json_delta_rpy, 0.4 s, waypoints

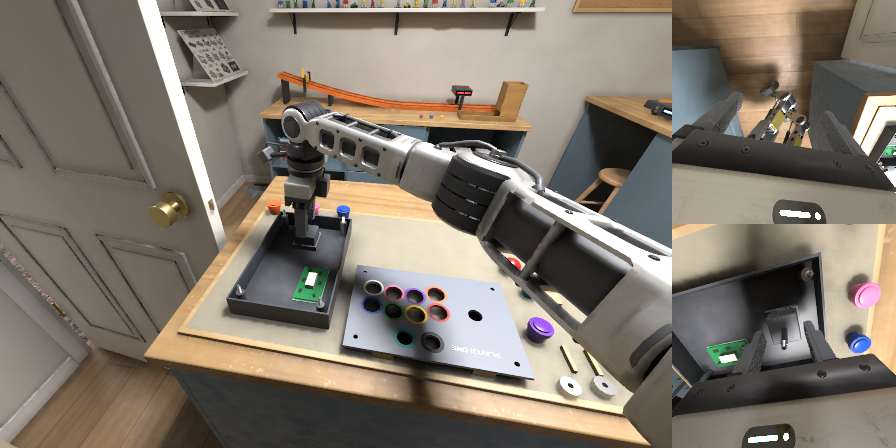R 597 -131 70, 4 5 -100, 86 -51 1, 54. L 250 360 195, 0 0 -100, 71 -70 0, 110. Base. Camera 122 -29 419, 76 -27 -59, -34 -94 0

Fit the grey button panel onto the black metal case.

{"right": {"position": {"x": -41.9, "y": -28.0, "z": 68.9}, "rotation": {"roll": -0.6, "pitch": 0.6, "yaw": 0.0}, "grip": 0.22}, "base": {"forward": -0.2, "left": 0.0, "turn_left": 0.0}}
